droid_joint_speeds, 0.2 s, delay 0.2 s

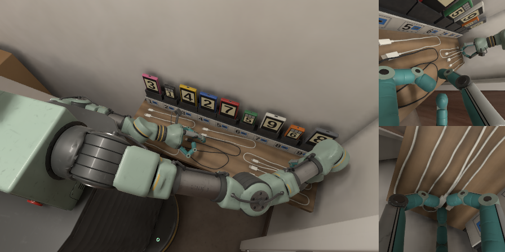R joints 12 59 16 46 82 -105 -4, 292 -744 828, 0 0 -100, 99 -11 0, 15, tips 0 -13 132, 15 8 132, -14 8 133. L joints 37 -8 -91 92 13 -45 -127, 307 -354 903, 27 -87 -41, 13 -38 91, 10, tips 0 -1 147, 16 -9 109, -17 -10 108. Torso joints 449. Base. Camera -49 -455 1705, 44 18 -88, 30 -95 -5

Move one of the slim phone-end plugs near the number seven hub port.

[-0.68, 0.06, 0.23, 1.10, 0.00, -0.10, 0.50, 1.00, 0.000, 0.000, 0.000, 0.000, 0.000, 0.000, 0.000, 0.000, 0.000, 0.00, 0.00, 0.00, 0.00, 0.00, 0.00, 0.00, 0.93, 0.000, 0.000, 0.000, 0.000, 0.000, 0.000, 0.000, 0.000, 0.000, 0.000, 0.000, 0.000, 0.00]
